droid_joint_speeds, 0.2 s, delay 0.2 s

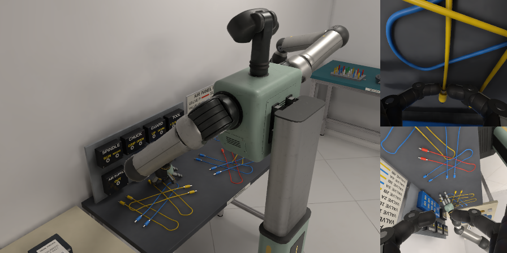R joints 36 115 -54 108 -52 46 -59, 347 -493 346, 18 55 -82, -95 32 0, 20, tips 0 -20 129, 23 99 132, 0 18 131, -23 103 129. L joints 45 24 -81 82 -41 -45 15, 544 34 2, 37 -14 -92, 24 97 -6, 6, tips 0 13 128, 23 -103 129, 0 -11 131, -23 -102 129. Torso joints 875. Base. Camera -527 971 1077, 60 -65 -47, -74 -67 -2

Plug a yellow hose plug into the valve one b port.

[0.00, 0.00, 0.00, 0.00, 0.00, 0.00, 0.00, 0.84, 0.000, 0.000, 0.000, 0.000, 0.000, 0.000, 0.000, 0.000, 0.000, 0.000, 0.000, 0.000, 0.00, 0.00, 0.00, 0.00, 0.00, 0.00, 0.00, 1.00, 0.000, 0.001, -0.010, 0.000, 0.013, 0.010, 0.000, 0.021, -0.019, 0.000, 0.012, 0.012, 0.000, 0.000, 0.000, 0.00]
